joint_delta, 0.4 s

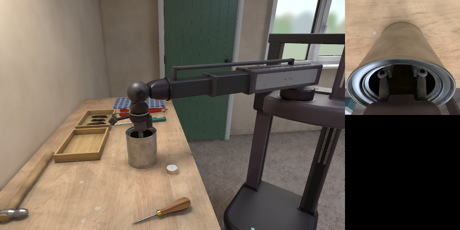R joints 29 143 143 0 -90 14, 722 -370 947, 0 0 -100, -68 -73 0, 30. Torso joints 642. Camera 1173 129 1323, -73 -58 -37, -62 79 0

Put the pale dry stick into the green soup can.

T508
